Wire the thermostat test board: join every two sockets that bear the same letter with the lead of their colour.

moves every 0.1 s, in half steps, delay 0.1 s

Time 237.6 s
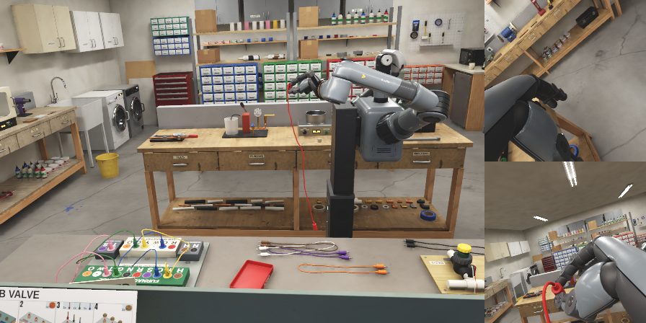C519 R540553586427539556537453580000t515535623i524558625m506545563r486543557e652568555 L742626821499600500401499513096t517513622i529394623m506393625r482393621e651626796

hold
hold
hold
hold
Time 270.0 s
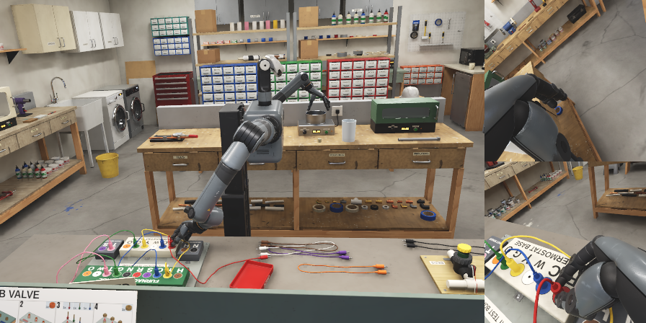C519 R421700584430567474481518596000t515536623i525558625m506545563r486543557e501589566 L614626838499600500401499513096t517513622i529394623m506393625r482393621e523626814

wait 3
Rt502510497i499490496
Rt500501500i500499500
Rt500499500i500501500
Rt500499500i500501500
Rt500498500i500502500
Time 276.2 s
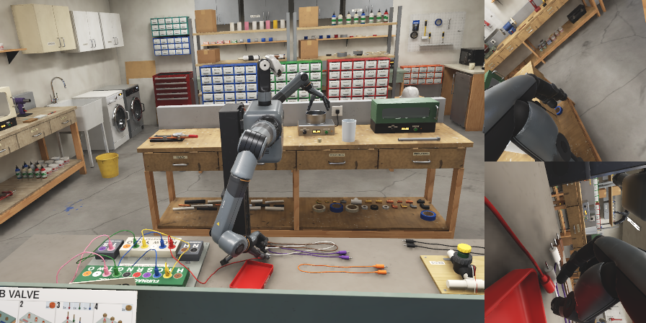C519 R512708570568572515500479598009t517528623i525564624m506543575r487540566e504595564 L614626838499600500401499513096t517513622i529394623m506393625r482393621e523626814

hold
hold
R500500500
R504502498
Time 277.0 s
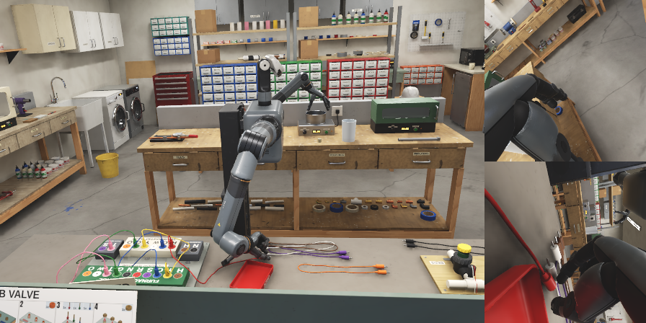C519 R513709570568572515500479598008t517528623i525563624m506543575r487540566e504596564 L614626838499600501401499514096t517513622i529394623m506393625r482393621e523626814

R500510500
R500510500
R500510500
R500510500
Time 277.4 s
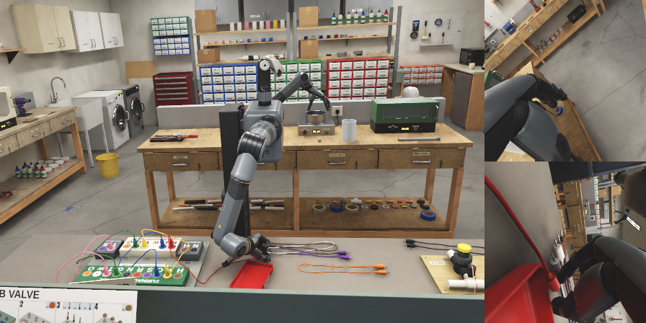C519 R514711570568572515500479598009t517528623i525564625m506543575r487540566e503597564 L614626838499600500401499513096t517513622i529394623m506393625r482393621e523626814

R500508500
hold
hold
hold
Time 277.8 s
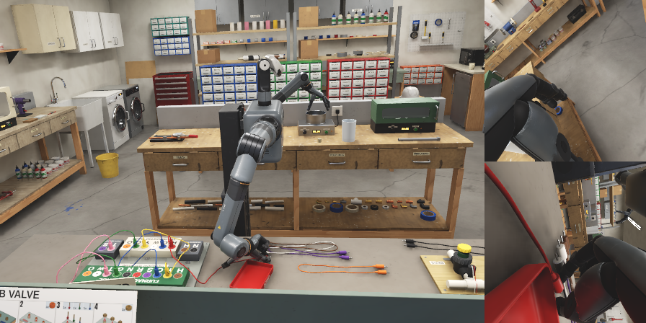C519 R513712570568572515500479598008t516529623i525564625m506543575r487540566e503598564 L614626838499600500401499514096t517513622i529394623m506393625r482393621e523626814

R488502503t502499501
R475500507
R478500506
Rt503499500
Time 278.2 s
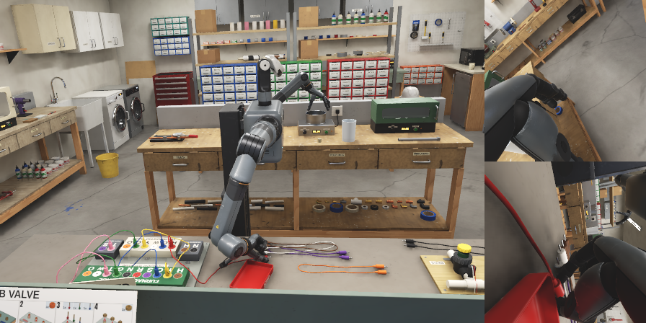C519 R511711571568572515500479598009t515528624i525564625m506543575r487540566e502598564 L614626838499600500401499513096t517513622i529394623m506393625r482393621e523626814

hold
Rt504500500
hold
R499504502t502503500i499495500
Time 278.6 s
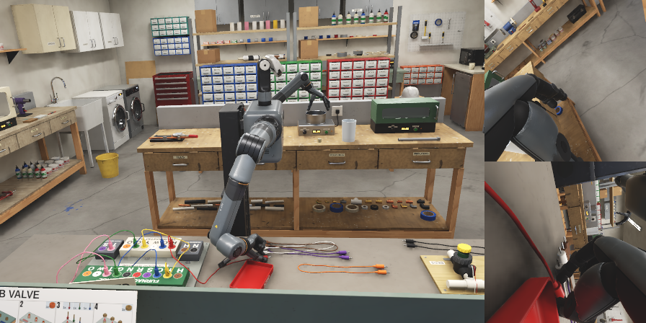C519 R510711571568572515500479598009t516528624i525564625m506543575r487540566e502598564 L614626838499600500401499513096t517513622i529394623m506393625r482393621e523626814

R499510502t501505500i499494500
R499516502i499493500
R500516500t502506500i499493499
R501518498t501503500i499493499
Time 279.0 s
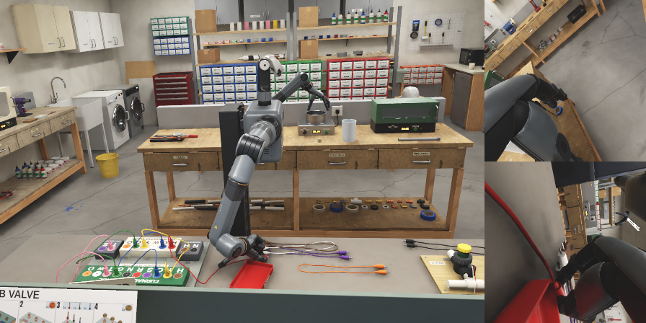C519 R510712571568571515500479598003t515531624i525559626m506543575r487540566e502599564 L614626839499600500401499513096t517513622i529394623m506393625r482393621e523626814

Rt502505499i500493498
Rt503512496i499487495m500500497r500500498
Rt503518493i498481491r500500497
R501514496t503518494m500500497
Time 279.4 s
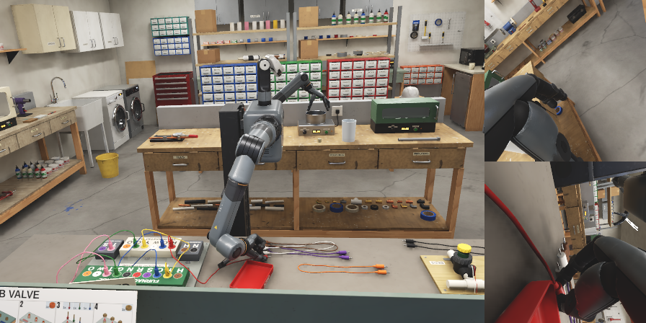C519 R510712572568571516500478597001t515534623i524558626m506543573r487540565e502600564 L614627839499600500401499514096t517513622i529394623m506393625r482393621e523626814

R501500496t503518494i498480491m500500497r500500497
R501484496m500500497r500500497
R501460496m500500497
R500448500t506511497i499486495m500500497r500500497
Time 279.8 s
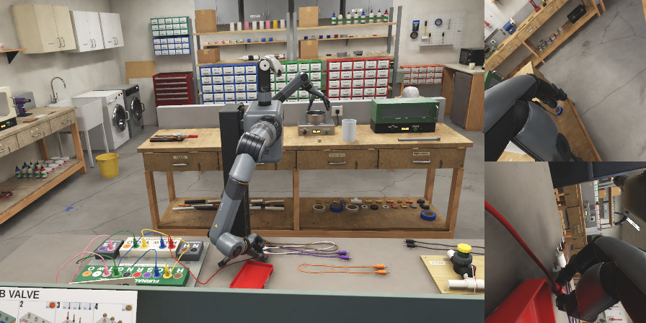C519 R510709571568572515501479598000t512535623i524557625m506544570r487540562e502598564 L614626838499600501401499513096t517513622i529394623m506393625r482393621e523626814

R500464503t506507499i499491497m500500497
R500486503m500500497r500501497
Rm500500497
Rr500501498
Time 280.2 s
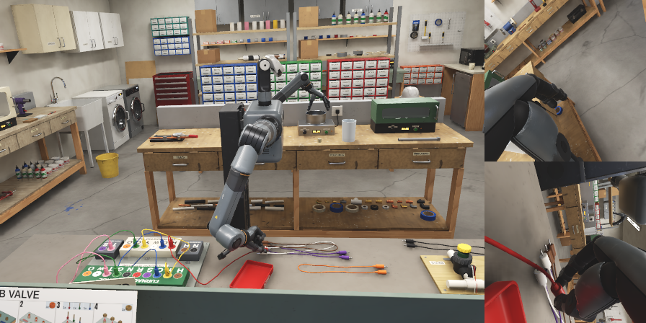C519 R510703571568572515501479598001t515533624i524557625m506544566r487541558e505591564 L614626839499600500401499513096t517513622i529394623m506393625r482393621e523626814

hold
Rt502510497m500501499r500501499
hold
R500500503
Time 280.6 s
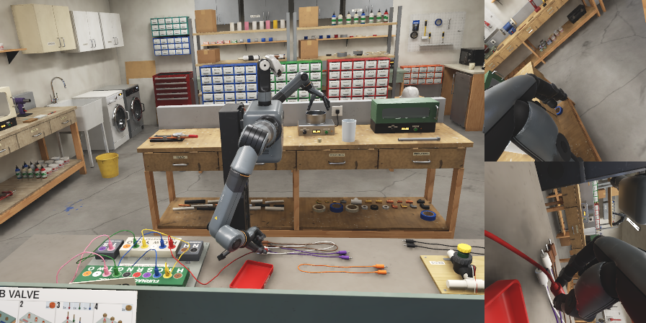C519 R510703571568572515500479598001t515533624i524557625m506544564r487542557e505591564 L614626838499600501401499514096t517513622i529394623m506393625r482393621e523626814

hold
hold
hold
R500494500
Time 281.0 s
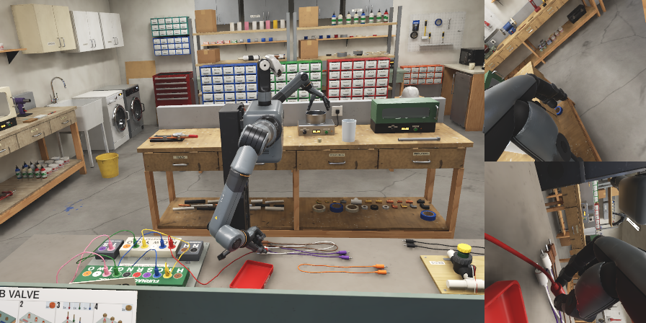C519 R510703571568572515500479598001t514533623i524557625m506545564r487542557e505591564 L614626838499600501401499513096t517513622i529394623m506393625r482393621e523626814

R500472500
R491448498502496504500
R460436490508482516500
R427436481516468529500r500501500
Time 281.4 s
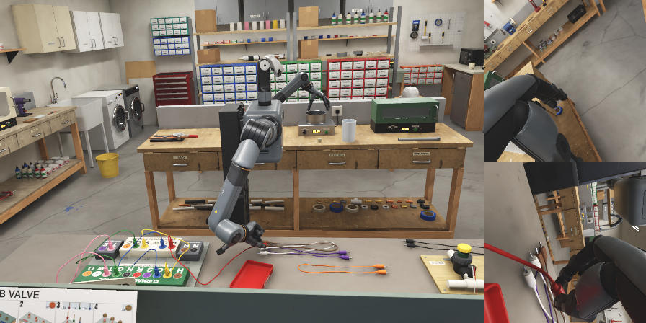C519 R508696571565573518498478597001t514533623i524557625m506545564r487542557e507586565 L614626838499600501401499513096t517513622i529394623m506393625r482393621e523626814

R407448474519460539500t503512497i499488496
R399464472517456545500t503514496i499487495
R396472473509454549500t503516495i499485494
R398472477501454548500t504517494i499483493
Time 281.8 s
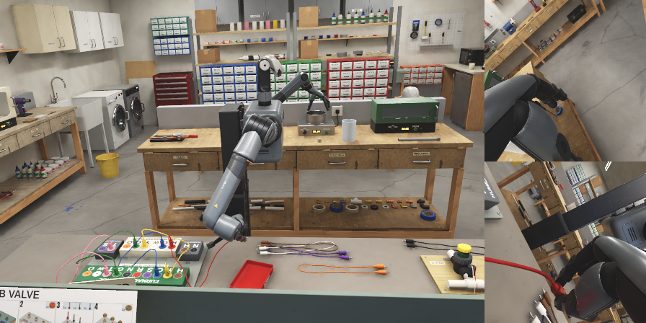C519 R487686566533585541479464591000t514534623i524557625m506545564r486543557e509582566 L614626838499600500401499513096t517513622i529394623m506393625r482393621e523626814

R398470479494454548500t505519493i499482492
R397472481487454548500
R397472481479454545500t506517494
R394474481472454541500
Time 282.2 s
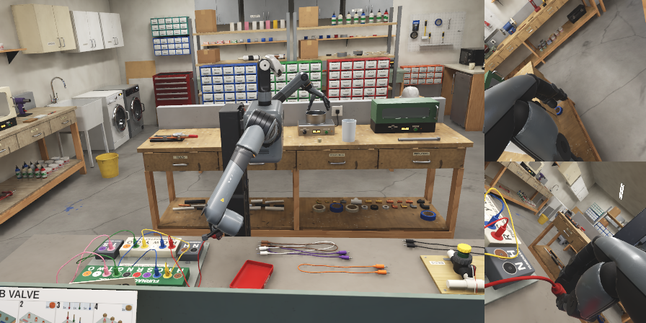C519 R463680562488591539463460584000t512535623i524557625m506545564r486543557e511579567 L614626838499600501401499513096t517513622i529394623m506393625r482393621e523626814

R392474485467452535500
R392474487463452530500
R391480486458454523500
R388488487454454518500
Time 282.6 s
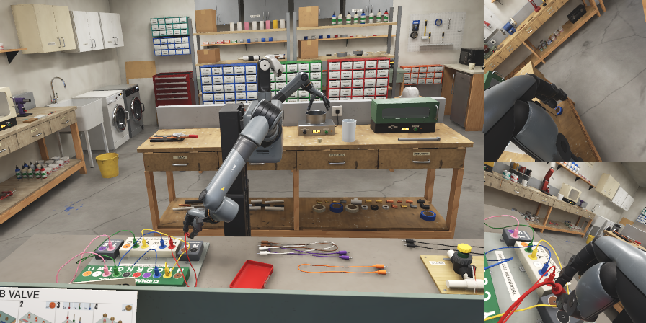C519 R439675557458591506444469577000t512535623i524557625m506545564r486543557e517572570 L614626838499600501401499513096t517513622i529394623m506393625r482393621e523626814

R385494487453454510500
R387498488453454503500
R391498489454456495500
R396498490458458489500
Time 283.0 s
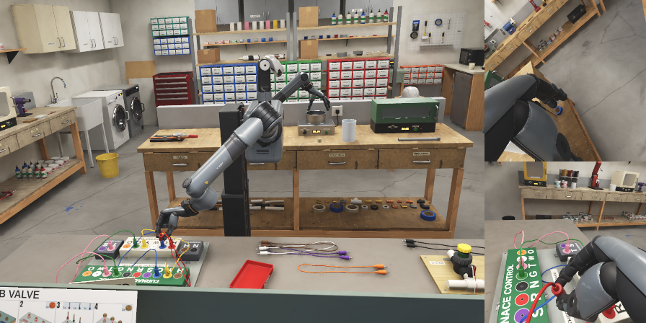C519 R416674553459583462422490562000t512535623i524557625m506545564r486543557e515573569 L614626838499600500401499513096t517513622i529394623m506393625r482393621e523626814

R398510487461460486500
R399532485464460481500
R420552490475468484500e415604497
R460576497487482490500e440588503
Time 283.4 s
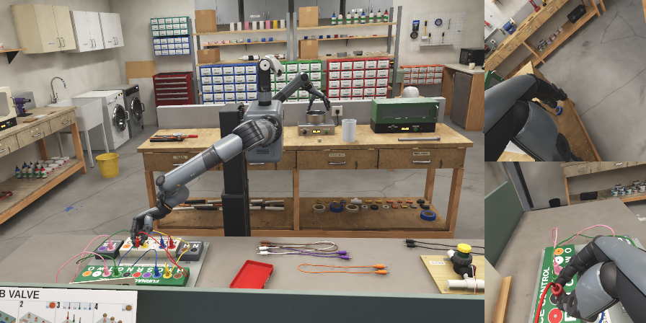C519 R395677549484572432408514537000t512535623i524557625m506545564r486543557e500588566 L614626838499600500401499514096t517513622i529394623m506393625r482393621e523626814

R491578498t508517494
R502562501497500500500
R503538502
R502518501t507512497i499487495
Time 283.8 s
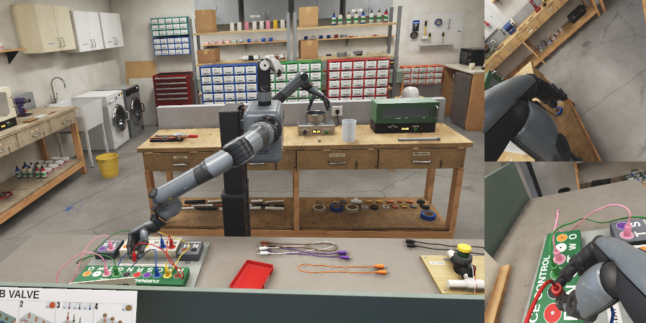C519 R393692548489569429407518532000t513535623i524557625m506545564r486543557e491602567 L614626838499600500401499514096t517513622i529394623m506393625r482393621e523626814

Rt506508498i499491497
hold
Ri499491497
hold
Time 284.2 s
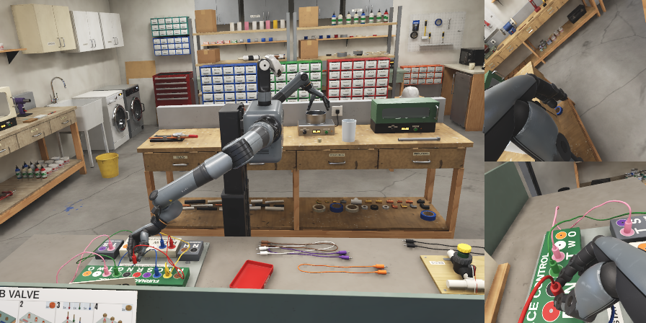C519 R393693548489569429407518532001t515534623i524558626m506545564r486543557e491603567 L614626838499600500401499513096t517513622i529394623m506393625r482393621e523626814

hold
R500502497
R502504494
R503504492
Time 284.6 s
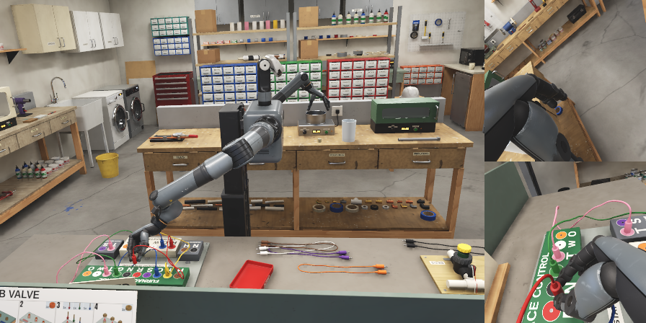C519 R393693548489569429407518532001t516534623i524558626m506545564r486543557e490603567 L614626838499600500401499513096t517513622i529394623m506393625r482393621e523626814

R503504490t502509498
R502504491501500498500
R503506492
R502506491
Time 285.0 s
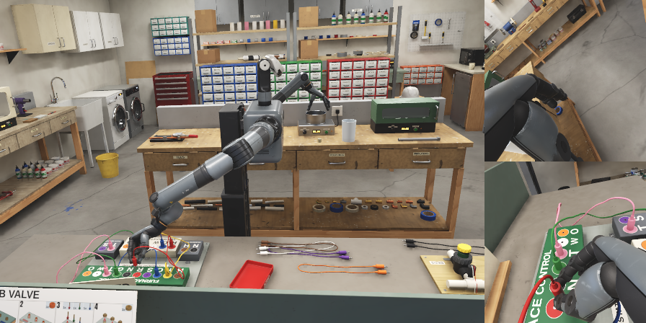C519 R393694546489569429407518532001t515533624i524558626m506545564r486543557e491603567 L614626838499600500401499513096t517513622i529394623m506393625r482393621e523626814

R502506491
R503504492
R503504492
R502504491
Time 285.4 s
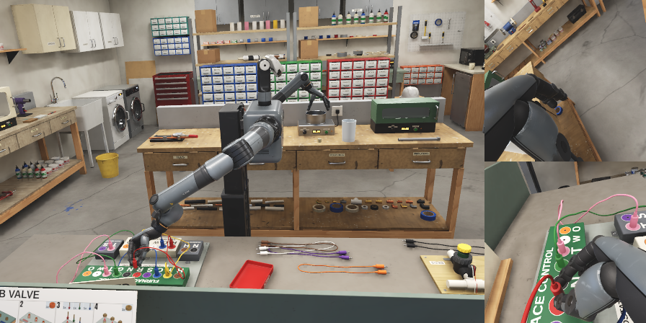C519 R394695544489570429407518532001t515534624i524558626m506545564r486543557e491604567 L614626838499600500401499513096t517513622i529394623m506393625r482393621e523626814

R502506491
R503506492501500498500
R503504492
R502504494
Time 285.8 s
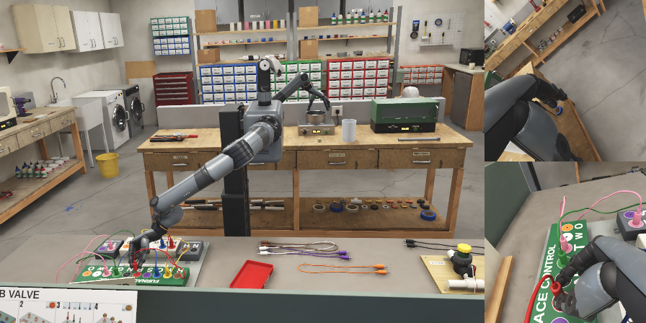C519 R394696543490570429407519532001t515534624i524558626m506545564r486543557e491604567 L614626838499600500401499513096t517513622i529394623m506393625r482393621e523626814

R500508497
R500510500t501509497i499491497
R500506500
R500506500
